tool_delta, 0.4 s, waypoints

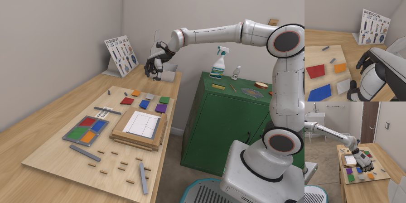R 33 352 859, -12 98 -16, -54 8 84, 28, tips 23 32 155, 24 101 156, 9 62 106, -14 57 94, -30 56 85. Base. Camera 484, 6 51 86, 99 -12 0

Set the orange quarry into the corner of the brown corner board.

R522537535506491451501t500500500i500500500m499500500r500501500l500500500
